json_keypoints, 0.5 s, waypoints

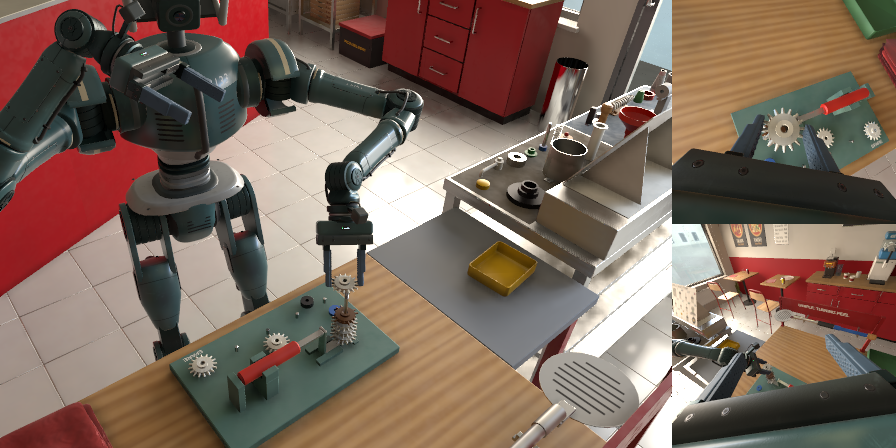R 438 -87 587, 69 62 -37, 70 -70 14, 110. L 530 145 194, 53 -25 -81, -41 -91 1, 54. Base. Camera 1228 -327 977, -67 43 -61, 50 86 5
{"right": {"points": [355.0, -161.0, 631.4, 392.9, -41.3, 578.0, 483.8, -132.3, 596.6]}, "left": {"points": [467.1, 175.2, 291.9, 515.0, 111.9, 194.7, 545.4, 179.1, 193.9]}, "base": [0.0, 0.0, 0.000]}

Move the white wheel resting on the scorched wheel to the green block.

{"right": {"points": [355.1, -161.3, 631.2, 393.1, -41.6, 577.8, 484.0, -132.7, 596.5]}, "left": {"points": [410.0, 128.5, 228.7, 458.3, 68.5, 130.6, 486.4, 130.5, 130.1]}}
